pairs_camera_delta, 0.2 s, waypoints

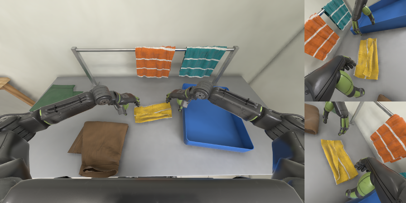R 131 22 632, -1 63 78, -70 -56 44, 74, tips 15 2 125, 21 92 126, 4 92 126, -12 92 122, -28 94 108. L -121 45 615, 0 61 79, -71 55 -43, 74, tips 15 -2 124, 21 -92 125, 4 -92 125, -13 -92 122, -28 -92 108. Base. Head 0 52. Camera 612, 0 -61 -79

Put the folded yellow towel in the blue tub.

R: position x=-1 y=-2 z=+2 rotation rx=-0.1 ry=-0.9 rz=-1.2 grip=-18 thumb thumb_x=+0 thumb_y=+10 thumb_z=+0 index index_x=+0 index_y=-11 index_z=+0 middle middle_x=+0 middle_y=-12 middle_z=+0 ring ring_x=+0 ring_y=-12 ring_z=+0 little little_x=+1 little_y=-16 little_z=+2 | L: position x=+0 y=-1 z=+2 rotation rx=-0.1 ry=+0.6 rz=+0.8 grip=-20 thumb thumb_x=+0 thumb_y=-12 thumb_z=+0 index index_x=+0 index_y=+12 index_z=+0 middle middle_x=+0 middle_y=+12 middle_z=+0 ring ring_x=+0 ring_y=+12 ring_z=+0 little little_x=+0 little_y=+12 little_z=+1 | base forward=+0 left=+0 turn_left=+0.0
